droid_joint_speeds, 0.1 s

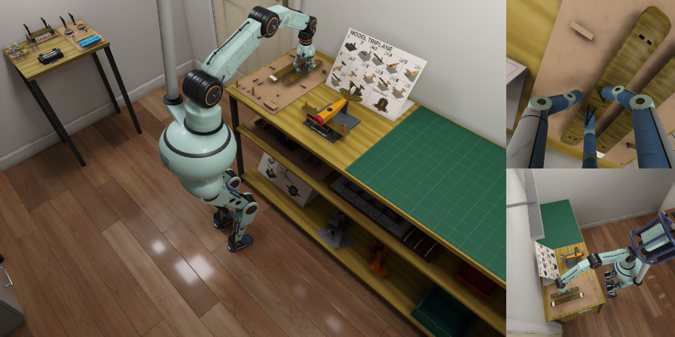R joints -18 58 56 -6 59 -81, 619 190 847, 1 -5 -100, -20 98 -5, 37, tips 0 -23 146, 26 13 147, -26 13 147. Torso joints 277. Base. Camera -410 -1110 2016, 30 57 -77, 86 -51 -4

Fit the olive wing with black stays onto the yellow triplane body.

[0.00, 0.00, 0.00, 0.00, 0.00, 0.00, 0.83, 0.000, -0.016, 0.007, 0.018, 0.009, 0.009, -0.018, 0.012, 0.009, 0.000, 0.000, 0.000, 0.00]
